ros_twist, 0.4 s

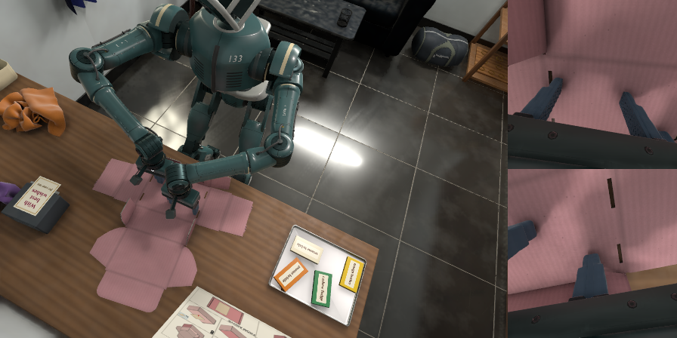R 478 -65 23, 1 0 -100, 6 -100 0, 0. L 535 49 15, 2 0 -100, -8 -100 0, 80. Base. Camera 850 302 974, -49 -7 -87, -33 94 11

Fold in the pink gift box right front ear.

right_twist: {linear: {x: 0.035, y: -0.140, z: 0.024}, angular: {x: 0.00, y: 0.00, z: 0.00}}
right_gripper: {position: 0.000}
left_twist: {linear: {x: 0.000, y: 0.000, z: 0.000}, angular: {x: 0.00, y: 0.00, z: 0.00}}
left_gripper: {position: 0.080}
cmd_vel: {linear: {x: 0.000, y: 0.000}, angular: {z: 0.000}}
